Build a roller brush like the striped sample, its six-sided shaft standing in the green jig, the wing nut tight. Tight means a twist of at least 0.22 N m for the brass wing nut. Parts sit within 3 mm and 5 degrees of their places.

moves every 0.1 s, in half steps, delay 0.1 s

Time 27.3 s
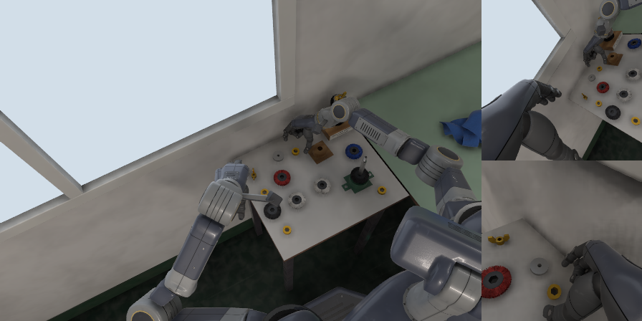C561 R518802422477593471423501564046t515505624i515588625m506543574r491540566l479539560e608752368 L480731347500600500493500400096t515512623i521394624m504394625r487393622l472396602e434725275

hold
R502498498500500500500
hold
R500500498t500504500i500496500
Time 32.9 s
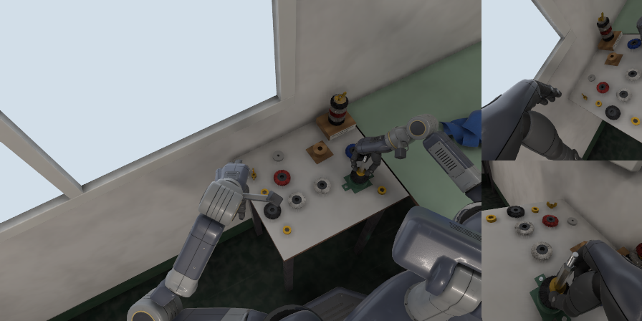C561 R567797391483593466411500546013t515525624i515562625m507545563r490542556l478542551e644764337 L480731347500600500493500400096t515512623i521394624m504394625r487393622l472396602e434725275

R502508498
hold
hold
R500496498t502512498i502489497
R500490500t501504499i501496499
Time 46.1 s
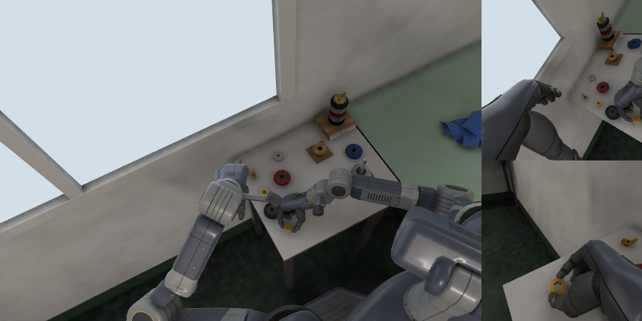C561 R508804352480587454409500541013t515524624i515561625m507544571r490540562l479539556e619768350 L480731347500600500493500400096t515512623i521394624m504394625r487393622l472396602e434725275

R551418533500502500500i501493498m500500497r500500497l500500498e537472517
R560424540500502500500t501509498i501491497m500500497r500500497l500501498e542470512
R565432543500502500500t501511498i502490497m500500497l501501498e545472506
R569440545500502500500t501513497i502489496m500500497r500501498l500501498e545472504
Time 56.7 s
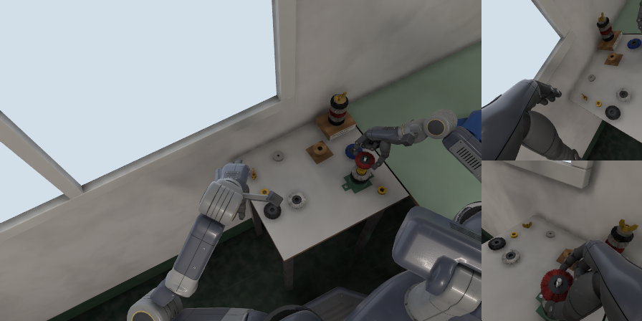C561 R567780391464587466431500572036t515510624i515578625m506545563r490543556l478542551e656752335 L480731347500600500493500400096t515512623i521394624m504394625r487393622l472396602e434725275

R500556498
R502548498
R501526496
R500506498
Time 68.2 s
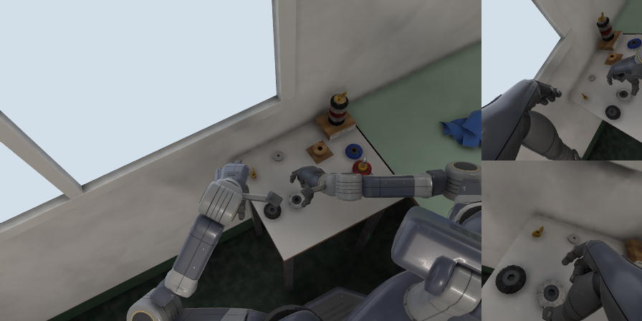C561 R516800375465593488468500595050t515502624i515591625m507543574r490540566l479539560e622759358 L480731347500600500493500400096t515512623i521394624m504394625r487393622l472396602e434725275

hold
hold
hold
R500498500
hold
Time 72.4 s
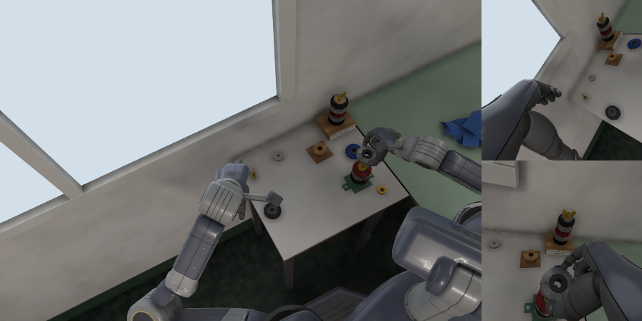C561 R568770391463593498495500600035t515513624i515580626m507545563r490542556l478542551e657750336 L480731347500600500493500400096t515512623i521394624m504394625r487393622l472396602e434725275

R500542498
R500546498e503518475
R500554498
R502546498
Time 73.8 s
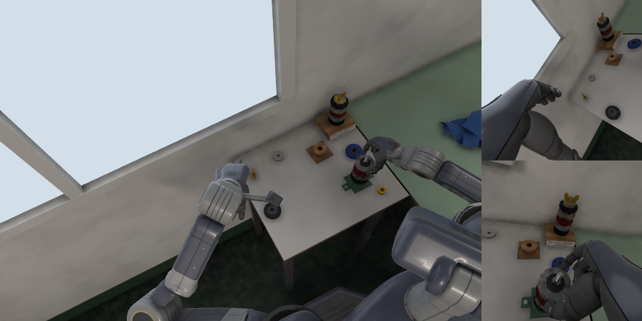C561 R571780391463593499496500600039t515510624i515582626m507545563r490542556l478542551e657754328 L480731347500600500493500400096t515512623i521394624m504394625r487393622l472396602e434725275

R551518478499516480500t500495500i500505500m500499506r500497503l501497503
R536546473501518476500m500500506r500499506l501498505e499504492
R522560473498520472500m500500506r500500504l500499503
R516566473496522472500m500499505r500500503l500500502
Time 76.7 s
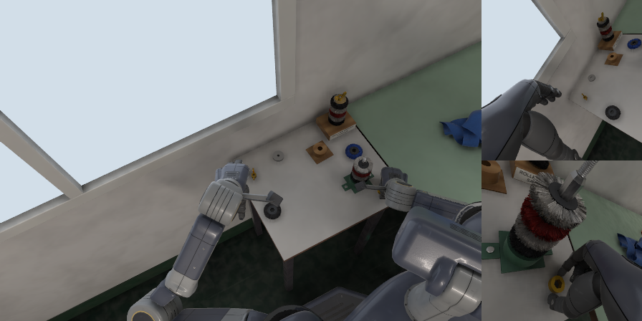C561 R585812381500600500524500597017t515523624i515566626m507543574r490540566l478539559e653761326 L480731347500600500493500400096t515512623i521394624m504394625r487393622l472396602e434725275

Rt500504500i501493500
Rt500502500i501496499
R500498498t500508498i501491497m500500499r500500499l500500499
R500482498t501514496i502487495m500500497r500500497l501500497e501494510
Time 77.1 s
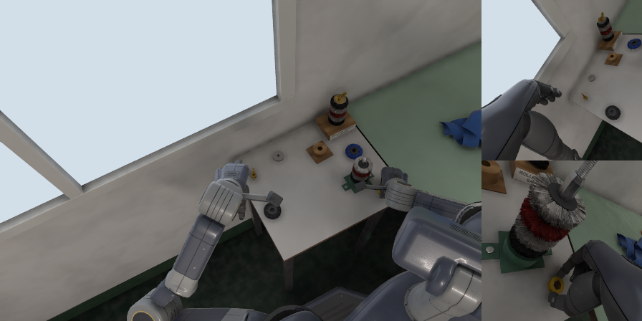C561 R585812381500600500524500597014t515524625i516562626m507543574r490540566l478539559e653761326 L480731347500600500493500400096t515512623i521394624m504394625r487393622l472396602e434725275

R500460500500496500500t502515496i502487495
R498434500500484500500t502516496i502486495m500500497r500500497l501501497
R496414501500472500500m500500497r500500497
R492404503500466500500m500500497r500500497l500500498
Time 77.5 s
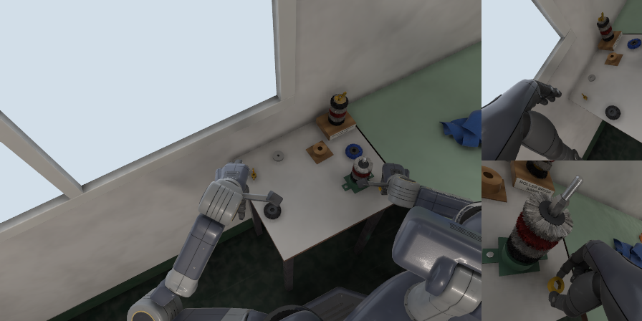C561 R585801381500600500516500599012t515525624i516561625m507544570r490540562l479540556e656756329 L480731347500600500493500400096t515512623i521394624m504394625r487393622l472396602e434725275

R489402506500466500500m500500497r500500497l500500498e519450534
R481404509500466500500e512448545
R473408512500464500500i502486496m500500497r500501497l500501498e503452550
R460418520500464500500e488456560
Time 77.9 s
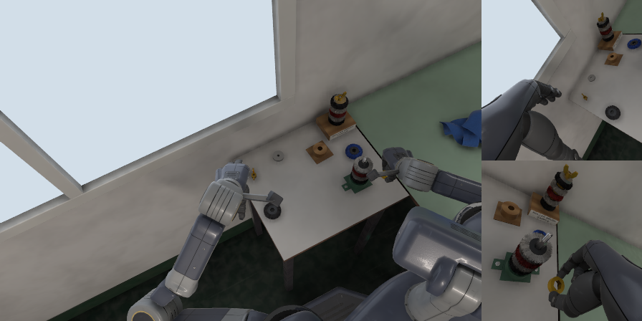C561 R581780383500600500489500599012t515525624i516561625m507544567r490540559l479540553e659745338 L480731347500600500493500400096t515512623i521394624m504394625r487393622l472396602e434725275

R447430528500466500500m500500497l500501498e477458568
R442458531500470502500m500501498r499501499e470472559
R445486528500476502500e470488543
R468500515500486502500e481498521
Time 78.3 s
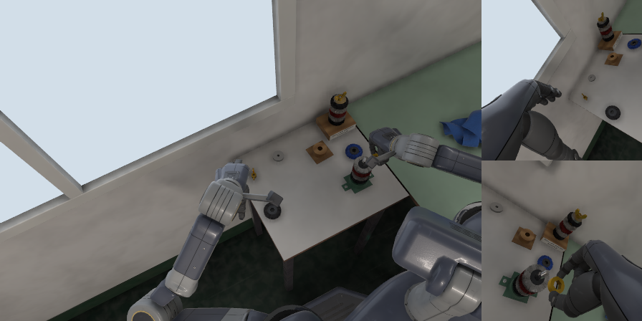C561 R572768389500600500467500595012t515525624i515562626m507544564r490541557l478541551e655739349 L480731347500600500493500400096t515512623i521394624m504394625r487393622l472396602e434725275

R490500503r500501499l500501500
hold
hold
R502518498
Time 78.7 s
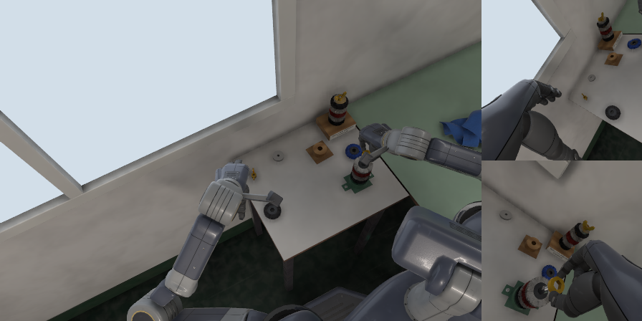C561 R567767391499600500461500592013t515525624i515562626m507545563r490542556l478542551e652739352 L480731347500600500493500400096t515512623i521394624m504394625r487393622l472396602e434725275

R500536498
R500542498
R502542498
R502538498e500514488
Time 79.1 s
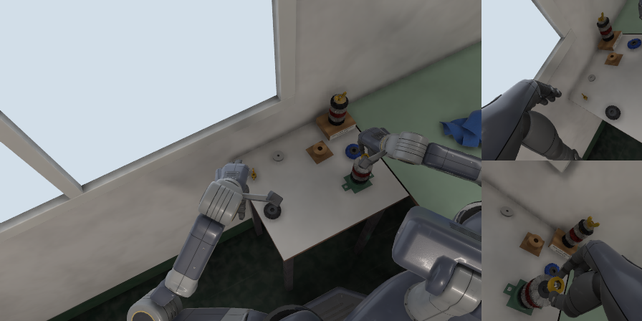C561 R567775391499600500462500592013t515525624i515562626m507545563r490542556l478542551e652744348 L480731347500600500493500400096t515512623i521394624m504394625r487393622l472396602e434725275

R500530498
R500516498
hold
hold
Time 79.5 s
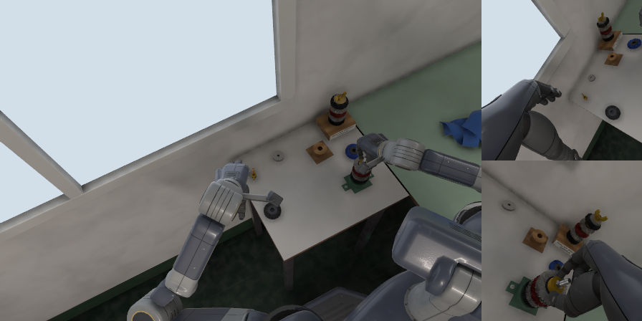C561 R567781391499600500462500592013t515525624i515562626m507545563r490542556l478542551e653745347 L480731347500600500493500400096t515512623i521394624m504394625r487393622l472396602e434725275

hold
Rt501508499i501493498
R502494498t500499500i500499500
R497480496t500499500i500501500
R487470494500498500500t500498500i500503500
R455476482497490507500t500497500i500504500
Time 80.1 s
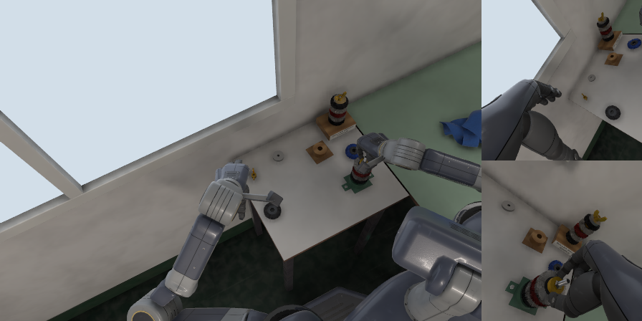C561 R567778391499600500462500592016t515523624i515563626m507545563r490542556l478542551e652744349 L480731347500600500493500400096t515512623i521394624m504394625r487393622l472396602e434725275

R419490469494480513500t500493500i500511500m500500502r500499502l500499501e461506536
R404506465492472515500t500485500i500518500m500499505r500497503l501498505e454512535
R402514466490470518500t500479500i500522499m499500506r500499506l500499503e451520527
R404522465488470518500t500485500i500516499m499500506r500499504l501498503e451524523
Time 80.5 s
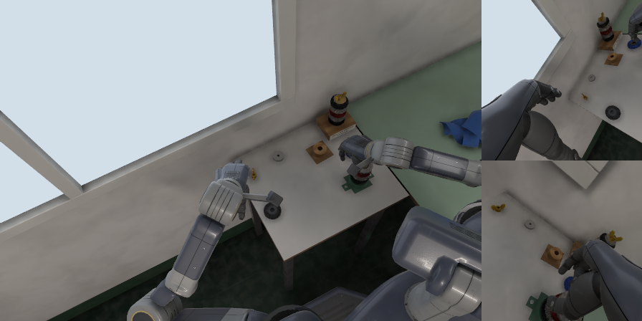C561 R552776386492600495449500586029t515516624i515575626m507544566r490541558l478541553e645745355 L480731347500600500493500400096t515512623i521394624m504394625r487393622l472396602e434725275

R404526465486470516500t500494500m500500505l501498503e449524522
R406532467486470516500i500503500m500499504r500500502e446524518
R409536469486470516500r500500502e445524514
R409542469486470516500r500500502l500500502e441522514
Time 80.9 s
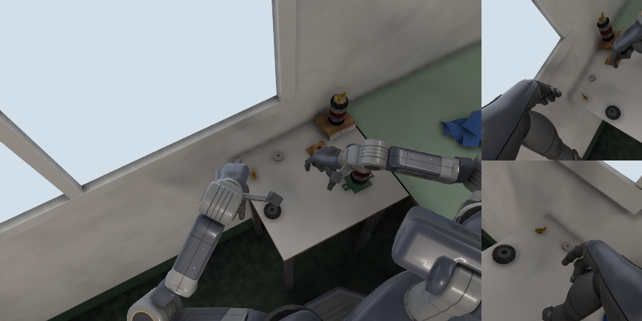C561 R530782379483597483431501572050t515502625i515591625m506544573r490540563l479538557e634750360 L480731347500600500493500400096t515512623i521394624m504394625r487393622l472396602e434725275

R409546469484470514500m500500501r500500502e438518515
R411550470484472512500r500500502e431518512
R415552474484472512500l500501501e426518509
R426552474483474510500e430518504
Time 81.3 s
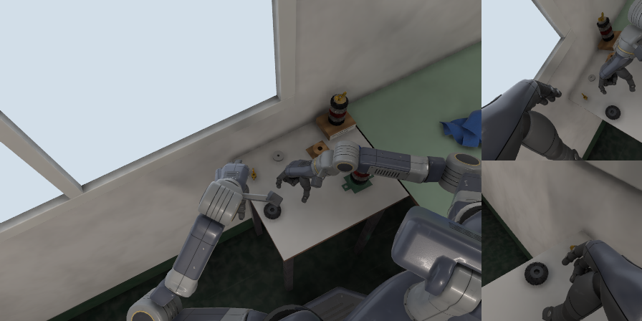C561 R506794371479591464415501552050t515502625i515591625m506543574r490540565l479538559e615755364 L480731347500600500493500400096t515512623i521394624m504394625r487393622l472396602e434725275

R439546481487478508500e437516499
R466526489493488507500e461510497
R491508495e490504497
Re498502498
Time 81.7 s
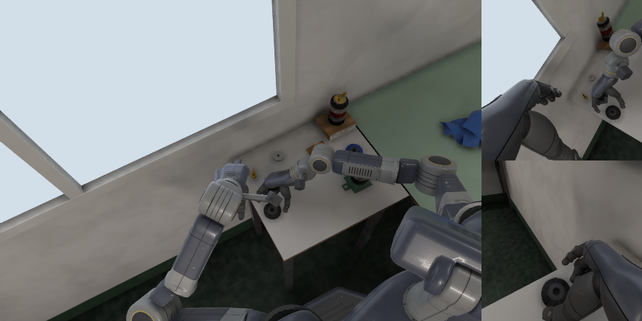C561 R495801368480586454409500540050t515502625i515591625m506543574r490540566l478539560e607757364 L480731347500600500493500400096t515512623i521394624m504394625r487393622l472396602e434725275

hold
R502504500t500503500i500495500
R502526500t500504500
R502548500i500495500
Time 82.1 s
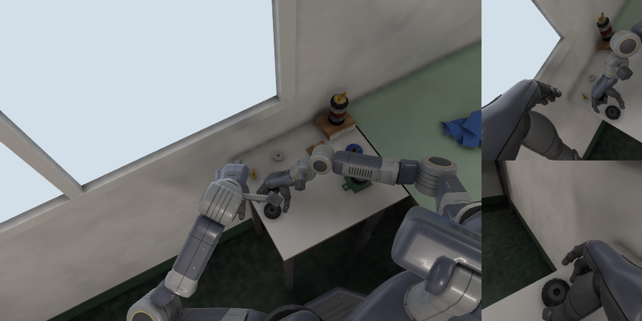C561 R496803368479586454409499541047t515504625i515589625m506543574r490540566l478539560e607758363 L480731347500600500493500400096t515512623i521394624m504394625r487393622l472396602e434725275

R502546500500500498500t500503500i500495500
R502530500t500503500i500495500
R502514498t500503500i500495500
R502504498t500503500i500495500
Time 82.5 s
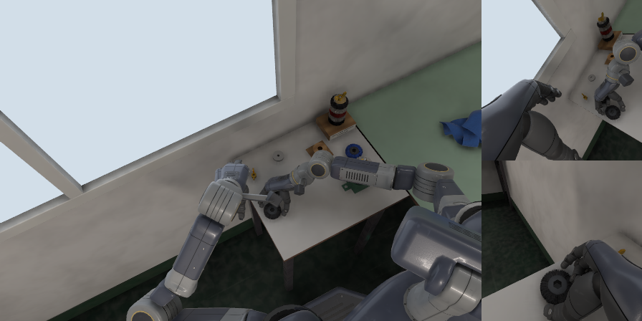C561 R496811368480586454409500541040t515507625i515582625m506543574r490540566l478539560e605761361 L480731347500600500493500400096t515512623i521394624m504394625r487393622l472396602e434725275

Rt500503500i500495500
Rt500499500i500499500
Rt500504500i500495500m500500499
Rt501510499i501490499m500500497r500500497l501500497
Rt501515499i501486498
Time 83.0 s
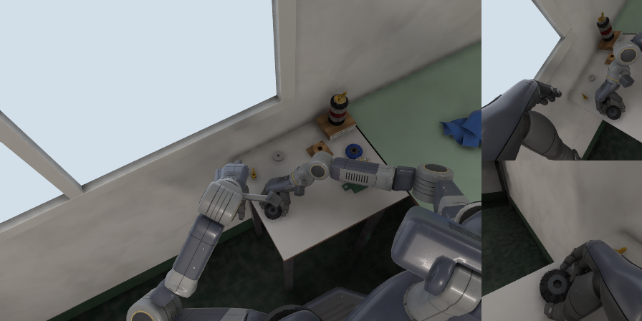C561 R496812368480587454409500541037t515509625i515578625m506543574r490540566l478539560e605761361 L480731347500600500493500400096t515512623i521394624m504394625r487393622l472396602e434725275

Rm500500497r500500497
Rt500516499i501485498m500500497r500500497l501500497
Rm500500497
R502496500m500500497r500500497l500500498
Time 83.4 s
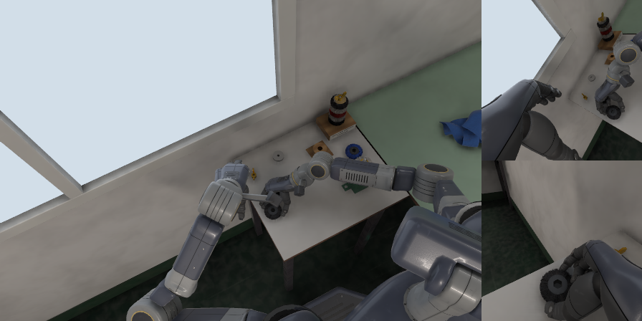C561 R496812368480587454409500541035t515510625i515578625m506543569r490540561l479539555e605761361 L480731347500600500493500400096t515512623i521394624m504394625r487393622l472396602e434725275

R504480499m500500497r500500497l500500498
R508460501
R523436507t501516498m500500497r500501498l500501498e525476519
R542418514e541470520
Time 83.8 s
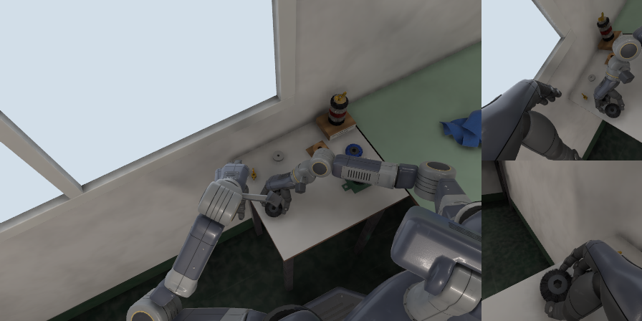C561 R497806368480587454409500541035t515510625i515578625m506543566r490540558l479539553e607760362 L480731347500600500493500400096t515512623i521394624m504394625r487393622l472396602e434725275

R559418520e552472513
R570426522i502484498m500501498r499501499l500501499e557476504
R578434525e560478497
R583438528e561480491
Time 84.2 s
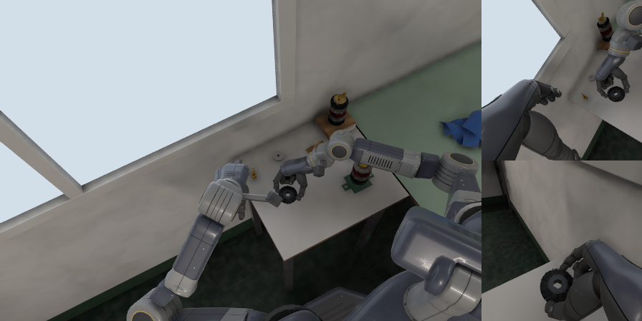C561 R510789373480587455409500541036t515511624i515578626m506544563r490541557l478541552e618754364 L480731347500600500493500400096t515512623i521394624m504394625r487393622l472396602e434725275

R587444530m500501500r500502499l500501499e561482487
R589450530e558484484
R591456529e556484482
R591460531e551484478
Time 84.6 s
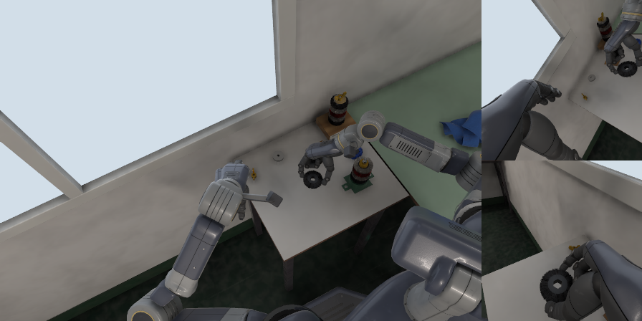C561 R532776380479587455409500541036t515510624i515578626m506545563r490543556l478542551e635749360 L480731347500600500493500400096t515512623i521394624m504394625r487393622l472396602e434725275

R594464533e547486477
R596470533e545486475
R596476535e541488474
R594480533e535488477
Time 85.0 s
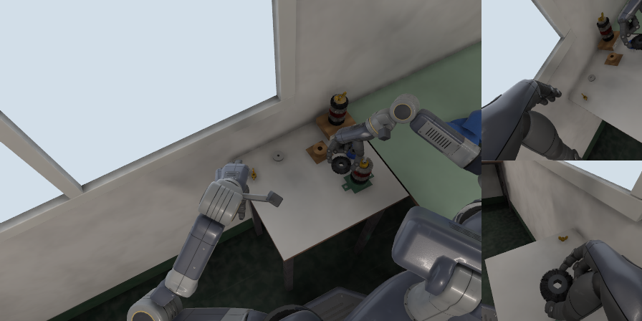C561 R554769387479587455409500541036t515510624i515578626m506545563r490543556l478542551e646747353 L480731347500600500493500400096t515512623i521394624m504394625r487393622l472396602e434725275

R581488527e529490480
R561494519e518492487
R532496510
R508500503
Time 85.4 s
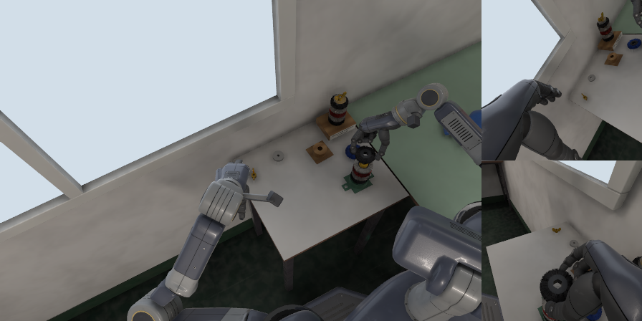C561 R567767392479587454409500541036t515510624i515578626m506545563r490543556l478542551e650745350 L480731347500600500493500400096t515512623i521394624m504394625r487393622l472396602e434725275

R500500498
hold
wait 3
R497500496
hold
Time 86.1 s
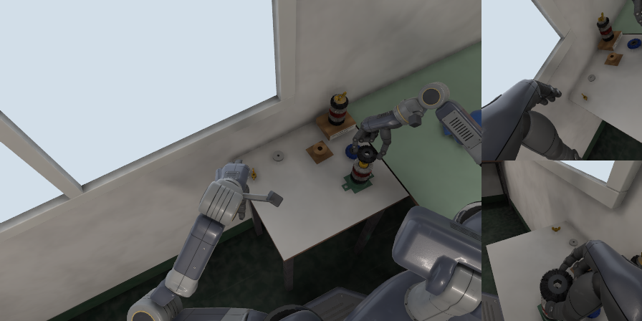C561 R567768392480587454409500541036t515510624i515578626m506545563r490543556l478542551e650745350 L480731347500600500493500400096t515512623i521394624m504394625r487393622l472396602e434725275

hold
R502498498
hold
R502508498
R500524498
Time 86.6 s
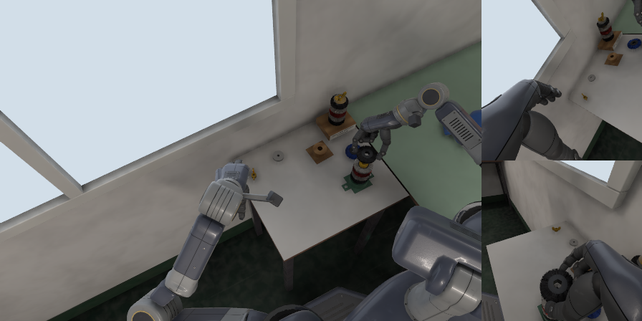C561 R567768392480587454409500541036t515510624i515578626m506545563r490543556l478542551e650746349 L480731347500600500493500400096t515512623i521394624m504394625r487393622l472396602e434725275

R500536498
R500542498
R502536498
R502520498
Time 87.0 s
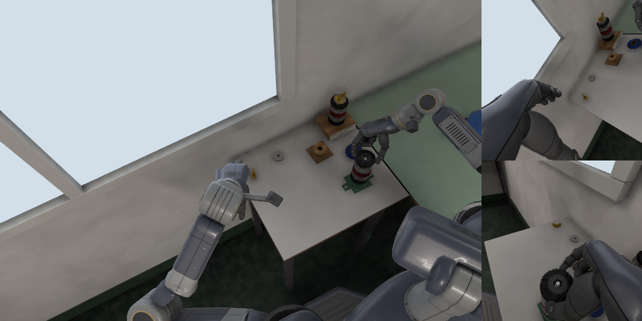C561 R567775392480587454409500541036t515510624i515578626m506545563r490543556l478542551e649749348 L480731347500600500493500400096t515512623i521394624m504394625r487393622l472396602e434725275

R500506498
hold
hold
hold
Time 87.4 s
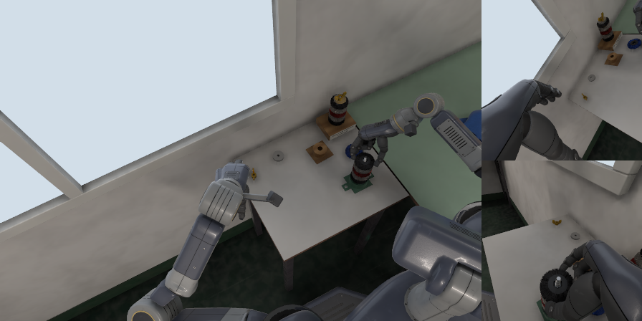C561 R567778392480587454409500541036t515510624i515578626m506545563r490543556l478542551e649751347 L480731347500600500493500400096t515512623i521394624m504394625r487393622l472396602e434725275

Rt501514499i501486498
Rt500507501i500497501m500499501
Rt500495502i500510502m500499505r500499502l500499501
Rt500484500i500524499m500500506r500499504l500500503
Rt501483499m500500506r500497507l501498507
Rt501484497i501515496m500500506r500498507l501499505
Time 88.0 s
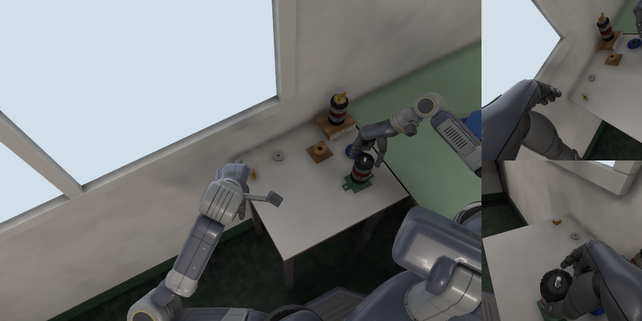C561 R567778392480587454409500541048t515504626i515591627m506544567r490542558l478541552e649751347 L480731347500600500493500400096t515512623i521394624m504394625r487393622l472396602e434725275

Rt500491498m500499505
Rl500500502
Rr500500502
R502494502t500509501i499496500l500499502
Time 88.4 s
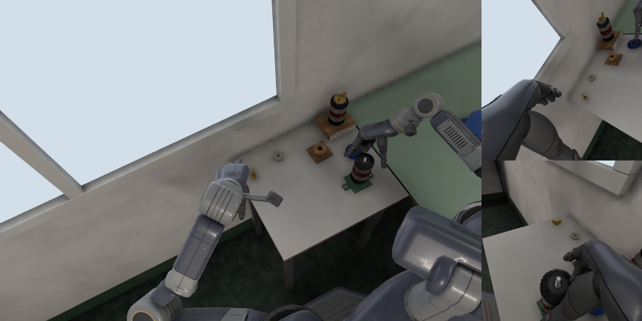C561 R567778392480587454409500541069t515488623i515602625m506544574r490540565l478540558e649751347 L480731347500600500493500400096t515512623i521394624m504394625r487393622l472396602e434725275

R506478511t500511501i499489500e502482514
R504464528502500500500t500513500i500491500e498470527
R483466549508504499500t500511496i500494498e482466543
R457476563512506496500t500511489i500492487e467468553
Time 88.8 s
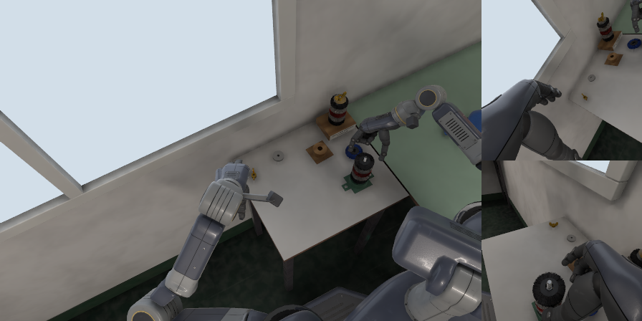C561 R566772398480588457409500542048t515504623i515590625m506544574r490540566l478539559e648745352 L480731347500600500493500400096t515512623i521394624m504394625r487393622l472396602e434725275

R431492556515508494500t501511487i501490487e457474553
R415506543517510491500t501506498i501497499m500500499r500501499
R407518530517510491500t500500498i500500496m500500501r500501500
R406524522517510491500t500501496i500500498m500500501
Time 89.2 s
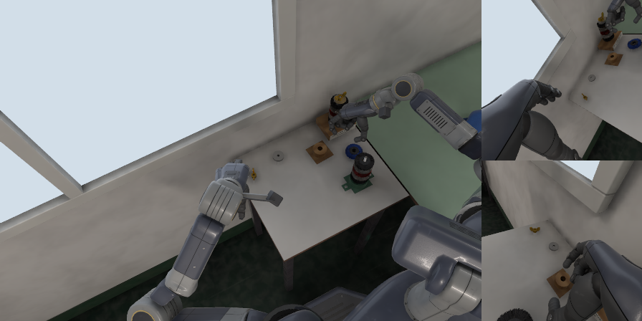C561 R549773410483593468412500547034t516513615i515582617m506544574r490540566l478539559e637741363 L480731347500600500493500400096t515512623i521394624m504394625r487393622l472396602e434725275

R406530518517510491500t499505494i500495496m500500499r500500499l501500499
R405536516517512491500t500501496i500499495m500500499r500499500l501500500e438490533
R407540511517512491500t500499501i500499499e436490529
R410542509517510491500t500502501i500497499m500500498r500500498l500500499e429492526
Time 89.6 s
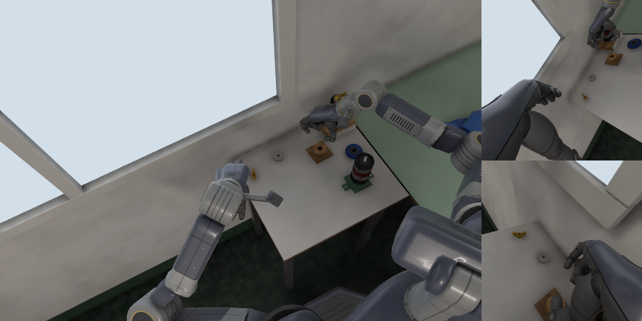C561 R529781415488597480416501554031t516515610i516579611m506544573r490540566l479539559e623739371 L480731347500600500493500400096t515512623i521394624m504394625r487393622l472396602e434725275

R412548507517510491500t500500501i500499500m500500501r500501500l500500501
R414556506517510490500t500503499i500497498m500500499r500501499l500500499
R420564505517510490500t500505499i501495498m500500497r500500497l500500497
R430570504517510490500t500505499r500500497l501500497
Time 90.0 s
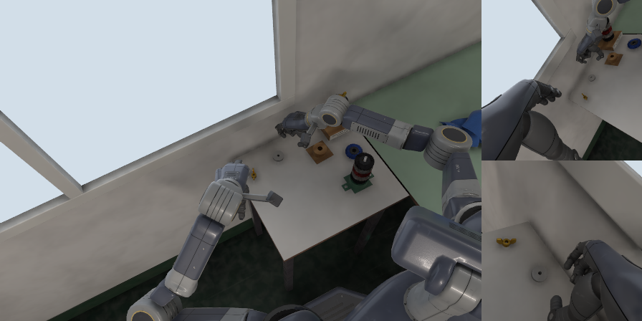C561 R510793418495600492420501560026t515518610i516575610m506544572r490541564l479539558e606739375 L480731347500600500493500400096t515512623i521394624m504394625r487393622l472396602e434725275

R451572499515510492500t500497500i500503500m500500502r500500502l500500502e435512495
R473564498511508492500t500494499i499507500m500500504r500500502l500500502
R490538497508504497500r500500502l500500502
Rr500500501l500500501
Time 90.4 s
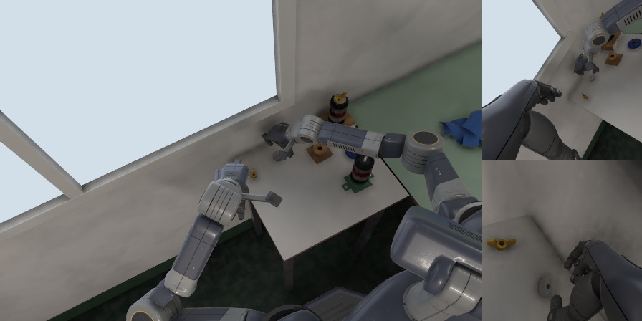C561 R502806418500600500423500564031t515515609i516579610m506544574r490540565l479539559e595741374 L480731347500600500493500400096t515512623i521394624m504394625r487393622l472396602e434725275

Rt500499499
hold
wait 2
R504500499
hold
